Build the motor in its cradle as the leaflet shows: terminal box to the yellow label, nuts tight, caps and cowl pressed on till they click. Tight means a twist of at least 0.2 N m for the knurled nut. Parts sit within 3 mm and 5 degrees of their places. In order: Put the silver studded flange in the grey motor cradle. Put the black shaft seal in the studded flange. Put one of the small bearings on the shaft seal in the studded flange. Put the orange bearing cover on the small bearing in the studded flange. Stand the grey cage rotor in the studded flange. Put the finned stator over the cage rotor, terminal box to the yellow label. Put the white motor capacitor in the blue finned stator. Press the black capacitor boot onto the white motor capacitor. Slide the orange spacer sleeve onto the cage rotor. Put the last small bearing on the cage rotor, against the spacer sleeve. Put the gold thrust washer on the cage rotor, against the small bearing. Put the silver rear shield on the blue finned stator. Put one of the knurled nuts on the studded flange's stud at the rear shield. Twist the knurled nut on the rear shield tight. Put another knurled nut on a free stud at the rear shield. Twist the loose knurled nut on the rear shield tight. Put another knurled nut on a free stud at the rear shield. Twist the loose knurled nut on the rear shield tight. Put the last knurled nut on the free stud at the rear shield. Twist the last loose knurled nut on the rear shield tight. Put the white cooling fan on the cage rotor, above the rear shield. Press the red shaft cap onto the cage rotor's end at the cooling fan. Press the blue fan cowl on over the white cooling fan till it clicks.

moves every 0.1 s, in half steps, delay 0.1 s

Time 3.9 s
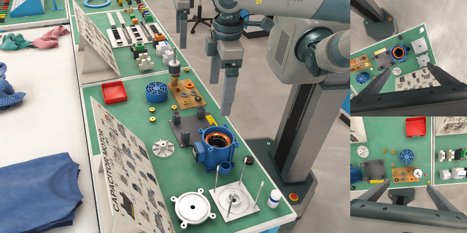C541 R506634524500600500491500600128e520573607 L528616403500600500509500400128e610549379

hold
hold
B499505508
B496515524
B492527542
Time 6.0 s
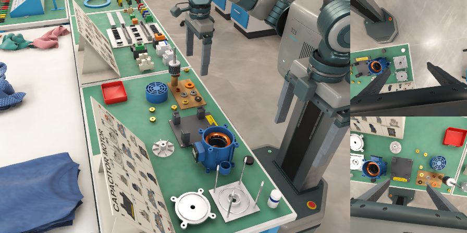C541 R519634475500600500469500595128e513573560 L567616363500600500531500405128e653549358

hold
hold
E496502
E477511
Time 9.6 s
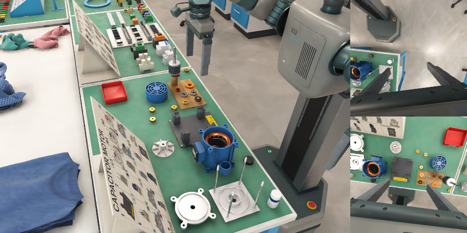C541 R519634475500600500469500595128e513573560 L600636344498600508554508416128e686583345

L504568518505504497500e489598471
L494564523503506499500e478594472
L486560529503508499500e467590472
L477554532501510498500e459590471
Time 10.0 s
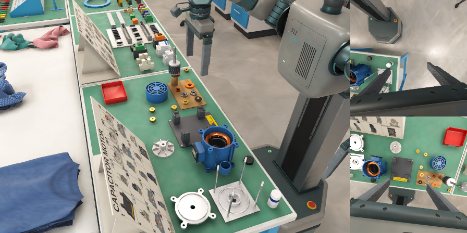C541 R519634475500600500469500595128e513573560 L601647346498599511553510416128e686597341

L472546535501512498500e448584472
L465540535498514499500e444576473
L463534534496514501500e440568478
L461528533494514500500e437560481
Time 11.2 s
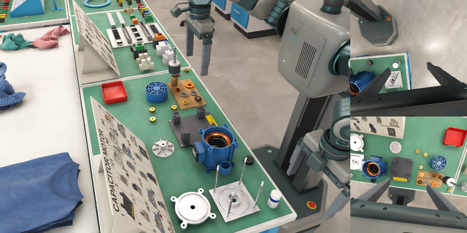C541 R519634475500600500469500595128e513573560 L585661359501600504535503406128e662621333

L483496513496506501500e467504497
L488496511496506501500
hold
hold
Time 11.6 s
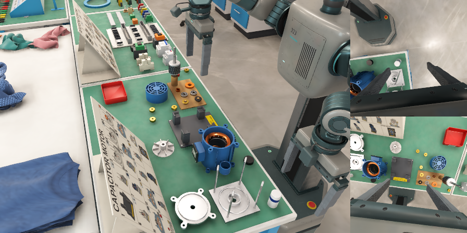C541 R519634475500600500469500595128e514573560 L582661361500600501532501405128e657622333

hold
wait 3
L503496505
hold
hold
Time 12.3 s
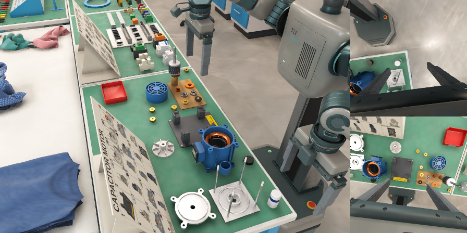C541 R519634475500600500469500595128e514573560 L582661362500600500531500405128e656622333

hold
R499504527500500500460 L491486508500500500460
R495508553500500500460 L478476514500498500460
R490516594500500500460 L451474526500498500460e425502498
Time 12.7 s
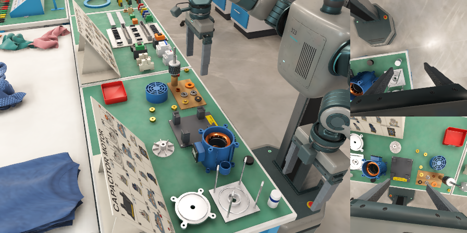C541 R519634476500600500469500595110e514573560 L581660362500600500531500405092e656622333

R485520626500500500460 L424480538500498500472e396496501
R483526652500500500460 L394492551
R480528666 L375504559500498500500e364466509
R481530671 L368512561498496499500
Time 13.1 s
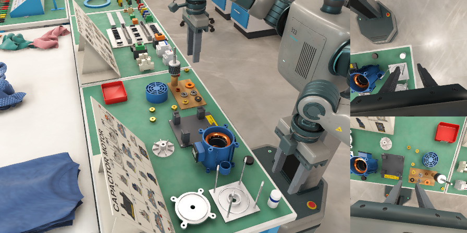C541 R516637495500600500469500595046e514577577 L569658368500600501532501405060e642622333

R481530671 L373514557
R484528661 L396512547
R485526645e554548628 L422508537499498502500e424476519
R490520613e547536598 L453506522
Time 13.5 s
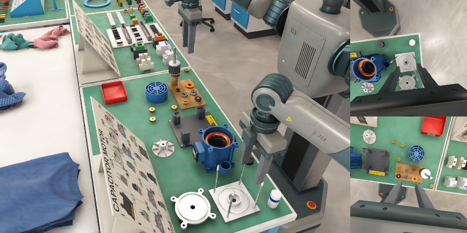C541 R513642521500600500469500595046e521585602 L550660376501600500534499406060e622619336

R495512578 L475500511
R499506546
L497500501
hold
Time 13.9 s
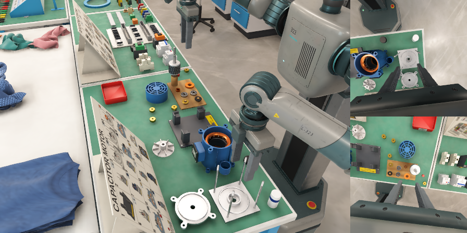C541 R512645534500600500469500595046e528590616 L546660378501600500534500406060e616616338

R501500503500500500500
hold
R502498501
hold
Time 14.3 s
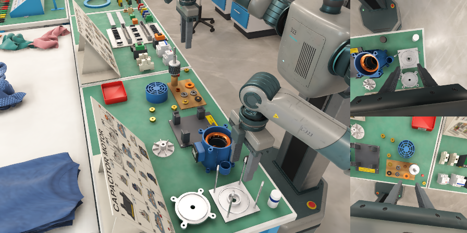C541 R512645534500600500469500595046e528591616 L546661379500600500534500406060e616616338

hold
hold
hold
R504496501 L503498499
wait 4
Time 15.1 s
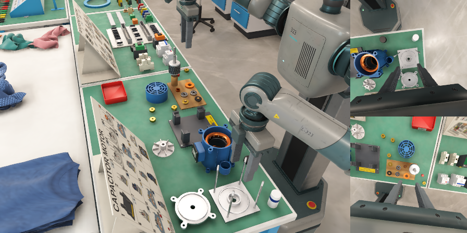C541 R512645534500600500469500595046e528590616 L546661378500600500534500406060e616616337

L504520499
L504546499
L504576499500502500500
L503596499
L502608501
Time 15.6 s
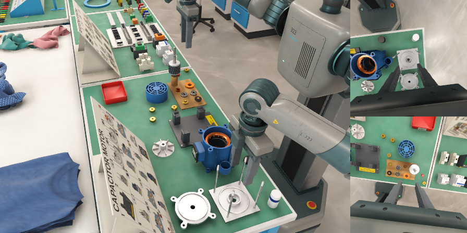C541 R512645534500600500469500595046e528590616 L546666378500600500534500406060e618619337

L502614501
L501612503
L502606501
L502586501e506532502
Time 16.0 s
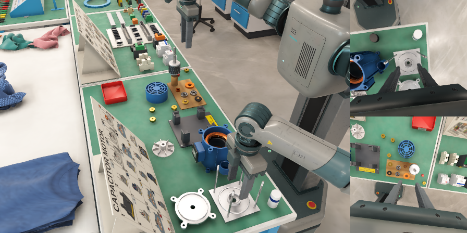C541 R512645534500600500469500595046e528590616 L546684378501600500533500406060e619626337

L502564501e504522501
L502538501
hold
hold
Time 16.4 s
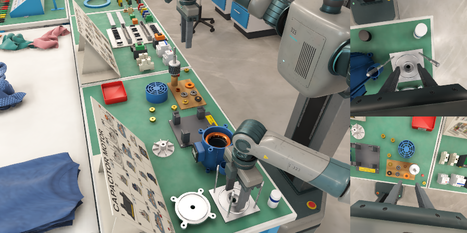C541 R512645534500600500469500595046e528590616 L546696378500600500533500406060e620630337

hold
hold
L502498501500500500460
L502498501500500500460
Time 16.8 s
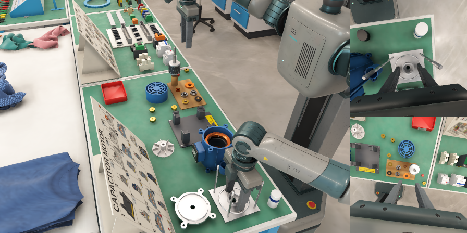C541 R512645534500600500469500595046e528590616 L546697378500600500533500406060e621631337

L502498501500500500460
L502498501500500500490
L501498503500500500490
L501498503500500500490
L501494503
L501482503
L501462503
L501432503
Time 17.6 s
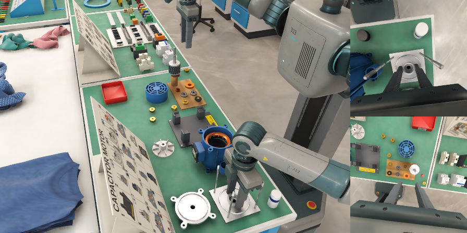C541 R512645534500600500469500595046e528590616 L546696378501600500533500406044e620631337

L500406506
L497378514
L494362525
L489366539e454446510
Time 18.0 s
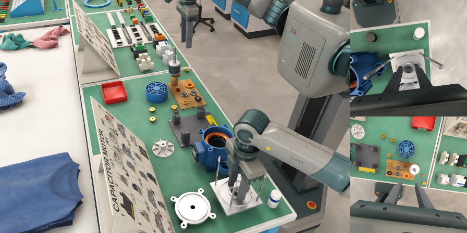C541 R512644534500600500469500595046e528590616 L546685379500600500533500406044e619626337

L483384551e444450515
Re498502499 L478414564e436454521
L474442578e430452527
L470466595e422460533
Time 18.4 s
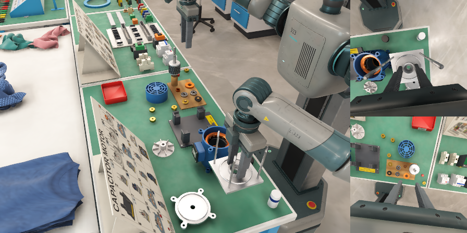C541 R512645534500600500469500595046e528590616 L543666385500600500533500406044e612618339

L464482614e408468543
L455490635499502502500
L447494653
L445496665
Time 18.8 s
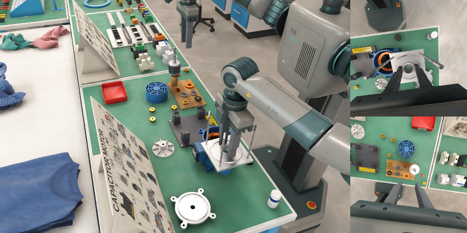C541 R512645534500600500469500595046e528591616 L538663402500600500533500406044e598613345

L443498671502502501500
L445496671
L445498669
L450500656
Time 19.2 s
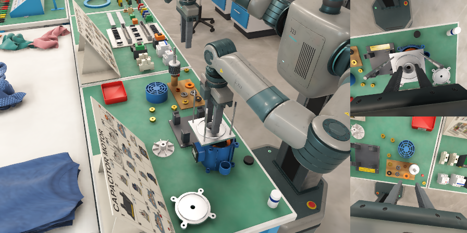C541 R512645534500600500469500595046e528590616 L529663427500600499532499405044e577612360

L456508639e409494609
L464524613
L473542588
L482562561
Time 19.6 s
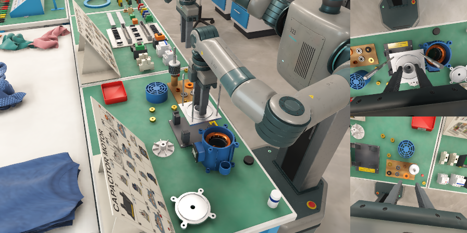C541 R512645534500600500469500595046e528590616 L521664450500600500532499405044e561611377

L487574540
L494572523
L498560512
L501538504
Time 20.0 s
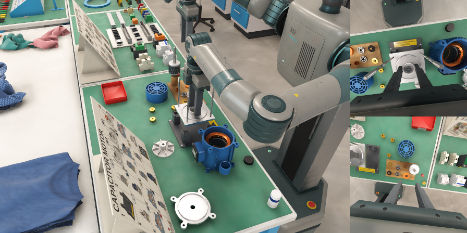C541 R512645534500600500469500595046e528590616 L518675459500600500532500405044e557617384

hold
L503506499
hold
hold
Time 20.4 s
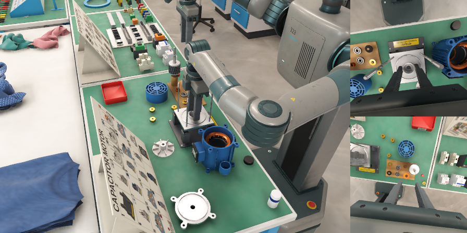C541 R512645534500600500469500595046e528590617 L518680460500600500532500405044e557620384

hold
hold
hold
L503494499
L503494497
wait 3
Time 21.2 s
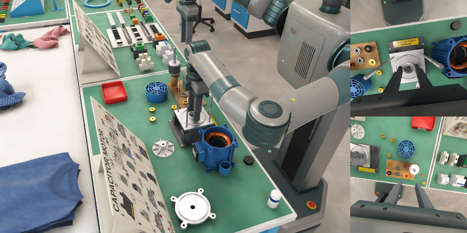C541 R512645534500600500469500595046e528590617 L518681459500600500532500405044e557621384

hold
L504496499500502500500
hold
L506500502500504500500
L504504501
L504508501
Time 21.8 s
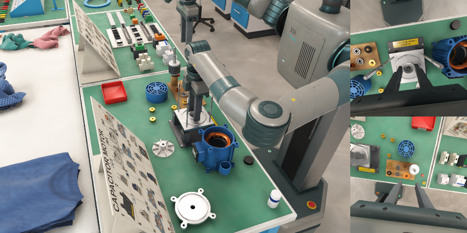C541 R512645534500600500469500595046e528590617 L518681459500600500531500405044e557621384

L503510499
L503510499
L504512499
L504512499
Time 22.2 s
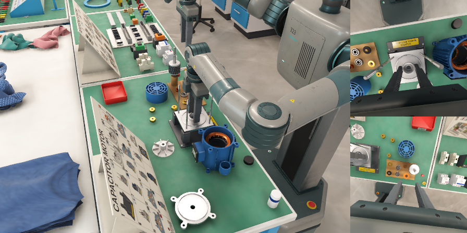C541 R512645534500600500469500595046e528590617 L518683460500600500530500405044e557622384

L503512499500500500500
L503510499
hold
L503496499
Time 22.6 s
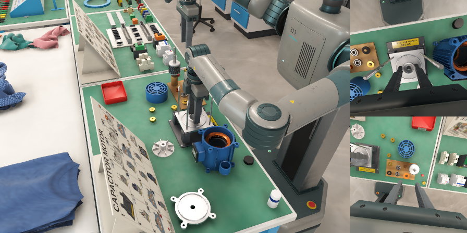C541 R512645534500600500469500595046e528590616 L518684460500600500530500405044e557623384

hold
hold
hold
hold
hold
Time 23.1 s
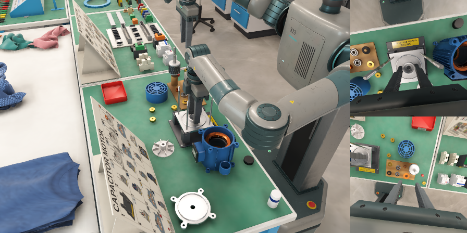C541 R512645534500600500469500595046e528590616 L518684460500600500530500405044e557623384

L503498499500500500518
hold
hold
L503498499
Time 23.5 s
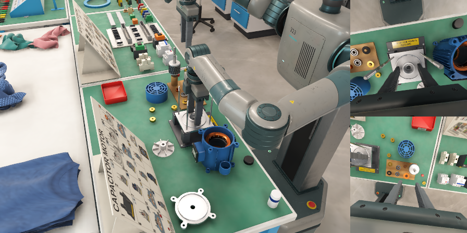C541 R512645534500600500469500595046e528590617 L518684460500600500531500405062e557623384

L503496499
L503494499
R507504492 L503482499
R513516479 L503460499
R523534457 L503428499
R532554435 L503392497
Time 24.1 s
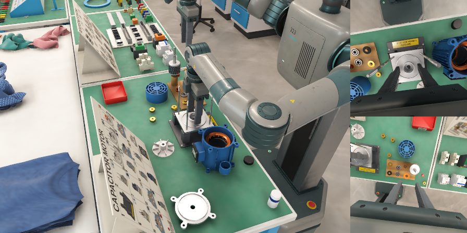C541 R512645533500600500469500595046e528590616 L518682460500600500531500405062e557622384

R541572415 L504362493500512500500e501410503
R548586400 L506340487500538500500e511376499
R549598396 L510334478500568500500e520360498
R550610401 L515342469500596500500e531368489
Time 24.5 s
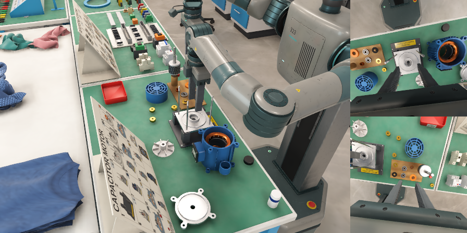C541 R517656522500600501469500595046e521592606 L518663459500600500525500403062e557609384

R544618413 L518370460500606500500e541386480
R536622432 L521408450500602500500e542424470
R525612451 L526448435500600500500e543468453
R518592472 L534484417500610500500e548512434
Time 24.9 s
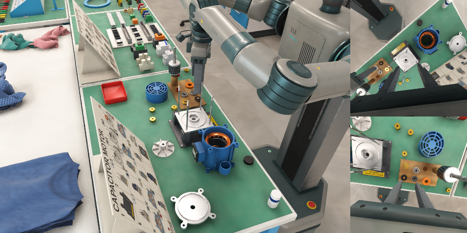C541 R524673508500600501469499595046e512598591 L520642453500600500473500404062e563590381

R511564487 L540508399500624500500e552542420
R506536494 L544526393498634499500e555556417
R503516497 L546534393498640499500e560564417
R503506499 L548542396497642501500e565566418
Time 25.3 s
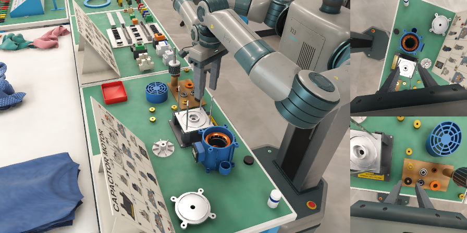C541 R526686504500600500469500595046e509605586 L525641439500600500422500438062e571593370

L547546398500642500500e567564425
L549548398498640499500
L549550398498638499500
L549550396498636499500
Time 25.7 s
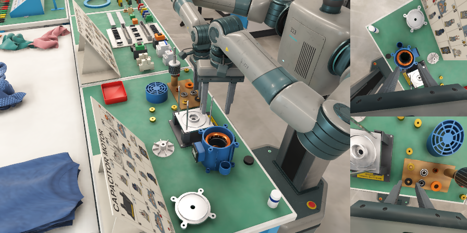C541 R526687504500600500469500595046e509606586 L532648423500600500400500509062e581603357

L550552394498632499500
L551554391498626499500e603530438
L551554391500618500500e611524440
L545546403500598500500e598514453
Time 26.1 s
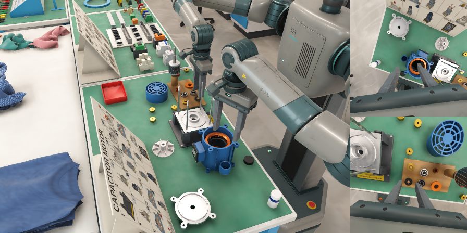C541 R526687504500600500469500595046e509606586 L539656407500600500431500572062e595612347

L535536427500572500500
L523522455500544500500
L511510479
hold
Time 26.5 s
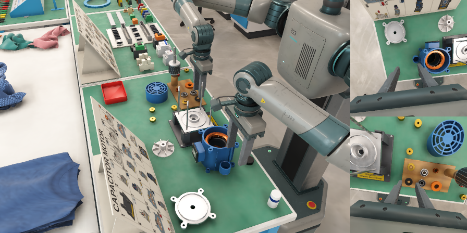C541 R526687504500600500469500595046e509606587 L545663393500600500470500595062e609614340

hold
hold
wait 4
L501498504
hold
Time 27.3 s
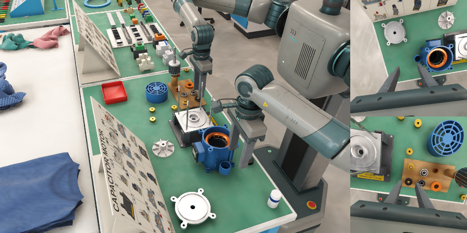C541 R526687504500600500469500595046e509606586 L546664392500600500473500596062e610614340

hold
hold
hold
R502518501
R502538501
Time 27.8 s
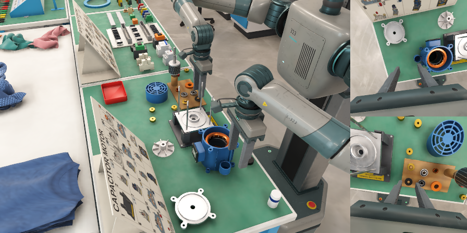C541 R526687504500600500469500595046e509606586 L546664392500600500473500596062e610614340

R504548501e495526496
R501544503
R501530503
hold
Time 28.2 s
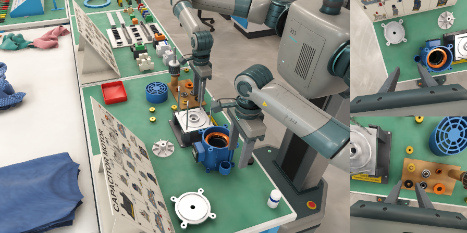C541 R526694504500600500469500595046e509610586 L546664392500600500473500596062e610614340

hold
R502500501
hold
hold
R502498501500500500482
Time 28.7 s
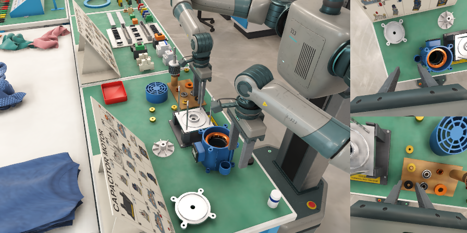C541 R526695504500600500469500595046e509611586 L546664392500600500473500596062e610614340

hold
hold
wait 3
R502488501
R502468501
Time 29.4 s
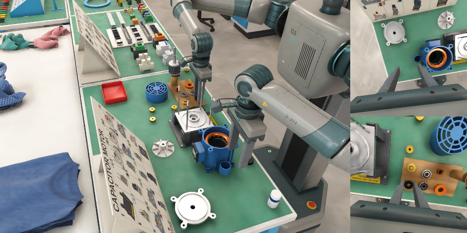C541 R526695504500600500469500595031e509611586 L546664392500600500473500596062e610614340

R496444494
R485422482
R467414461
R444416433
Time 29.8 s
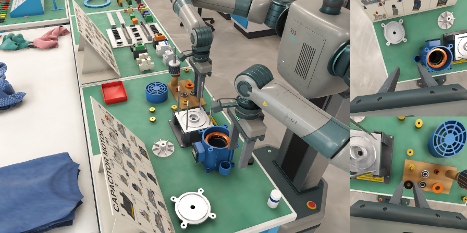C541 R524687503500600500469500595031e509607585 L546664393500600500473500596062e610614340

R434428406e485458413 L502498501
R438444384e482468391
R460460366e483474368
R492476354e487484356
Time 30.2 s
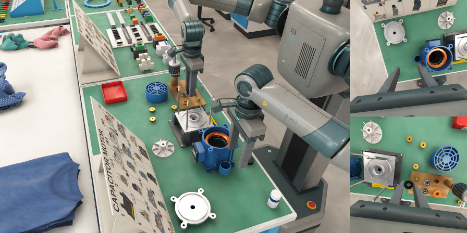C541 R515676488501600501469500595031e507600574 L546664392500600500473500596062e610614340

R517490354
R532508367
R532524397
R522538434
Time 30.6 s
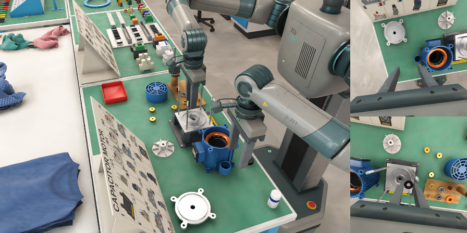C541 R516675466501600501469499595031e505598552 L546664392500600500473500596062e610614340

R513536466497500501500
R506526487
R503512497
hold
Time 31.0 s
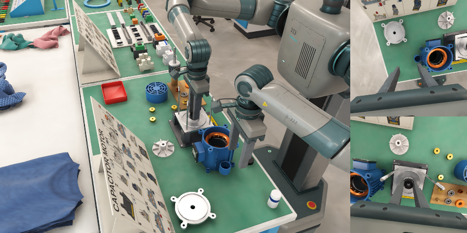C541 R518680460500600500469500595031e505601543 L546664392500600500473500596062e610614340

hold
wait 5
R501498504
hold
hold
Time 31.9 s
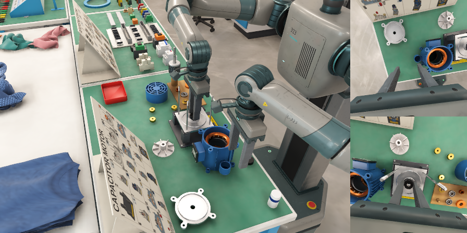C541 R518680460500600500469500595031e505602543 L546664392500600501473500596062e610614340

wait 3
R503500503
R503502503
R503506503
R503508503
R501510503
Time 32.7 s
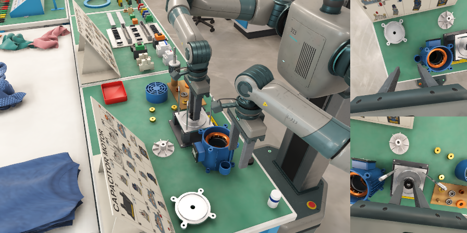C541 R518681460500600500469500595031e505602543 L546664392500600501473500596062e610614340

R501510503
R501510503
R501508503
R501498503
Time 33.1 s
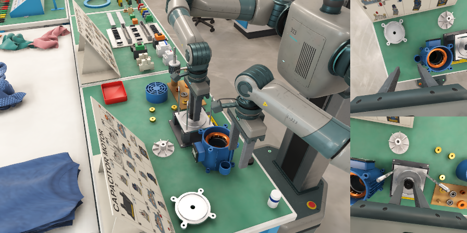C541 R518682460500600500469500595031e505603543 L546664392500600501473500596062e610614340

hold
hold
hold
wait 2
R501498503500500500514
